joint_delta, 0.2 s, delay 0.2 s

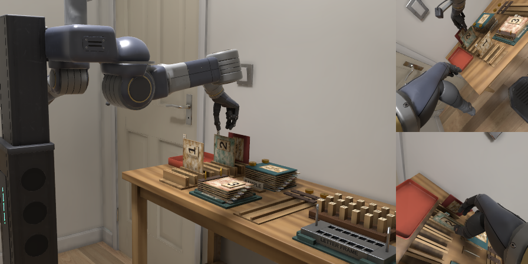R joints -4 99 -100 58 70 -67 64, 622 83 178, 0 0 -100, 100 7 0, 35, tips 15 22 125, 24 72 125, 6 72 125, -10 40 66, -21 39 59. L joints 88 79 -45 131 98 -103 27, 307 276 259, -12 0 -99, -96 24 12, 96, tips 15 12 123, 21 -106 124, 4 -106 125, -13 -107 122, -28 -104 102. Torso joints 568. Base. Camera -396 -1170 443, 57 80 -18, 81 -58 2

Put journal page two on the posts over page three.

R499489496501490508507486t500508500i500492500m500492500r500500500l500500500 L500500500499500500500500 B500500500
